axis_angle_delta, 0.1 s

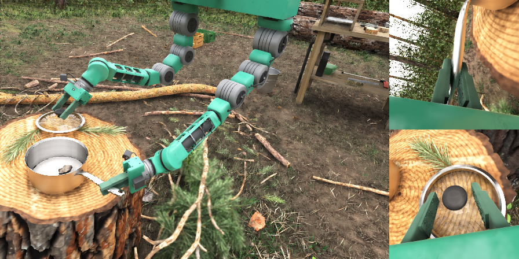R 697 -332 712, 78 -15 -61, -13 -99 8, 60. L 839 96 673, 95 -30 -4, -7 -7 -100, 13. Camera 1130 589 1252, -71 -44 -55, -57 82 7

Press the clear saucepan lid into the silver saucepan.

right position: 0.2 0.0 -0.1; rotation: 0.26 -0.91 -0.31 0.1
left position: 0.0 -0.1 0.0; rotation: 0.27 0.93 0.23 0.3; gripper: 0.8
